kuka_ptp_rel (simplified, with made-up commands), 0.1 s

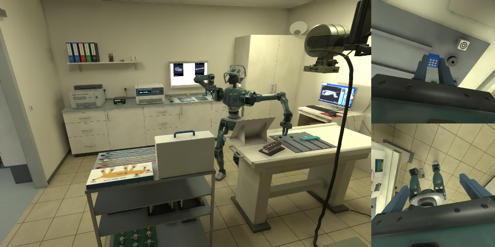R joints 143 41 -102 112 -45 98 -111, 320 -150 429, 0 0 -100, 0 -100 0, 110. L joints 77 125 -104 100 93 -64 -59, 124 635 85, 0 1 -100, -53 -85 0, 23. Torso joints 462. Base. Camera 2198 1025 876, -73 -60 -34, -63 77 -1

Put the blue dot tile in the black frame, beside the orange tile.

R: PTP_REL {A1 0.07, A2 0.19, A3 0.03, A4 0.15, A5 0.02, A6 0.02, A7 0.01}
L: PTP_REL {A1 -0.03, A2 0.17, A3 0.08, A4 0.20, A5 -0.06, A6 0.00, A7 0.05}
L: GRIP(14.9)
SET_base({forward 4.8, left -3.3, turn_left 0.01})
